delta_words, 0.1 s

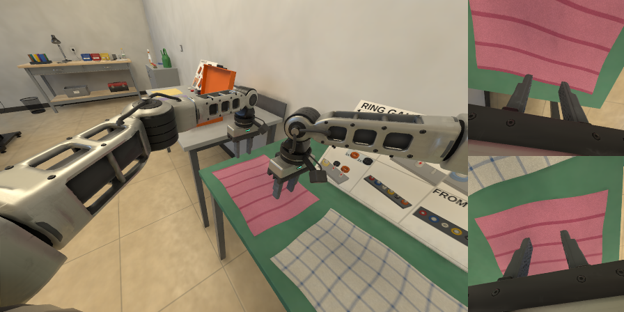R 145 350 307, 0 100 0, -87 0 -49, 44. L 35 349 498, 0 100 0, -87 0 -50, 42. Base. Camera 430, 0 59 81, 100 0 0

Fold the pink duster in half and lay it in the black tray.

R right 3 down 11 near 1 tipaway 0 L right 3 down 11 away 1 tipaway 0 B500500500
